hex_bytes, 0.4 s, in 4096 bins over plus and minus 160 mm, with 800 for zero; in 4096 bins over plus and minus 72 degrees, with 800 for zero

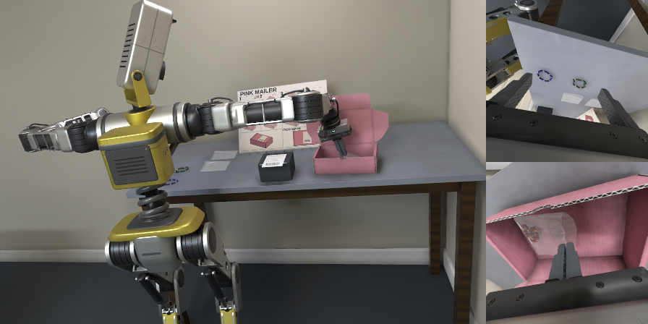R 288 513 1306, 27 96 8, -90 22 37, 1. L -557 445 1530, 51 85 -13, 24 0 97, 110. Base. Camera 571, -6 35 94, 98 17 0

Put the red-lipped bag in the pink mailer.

81085485280F7F9802DEE800800800800800800000800800800
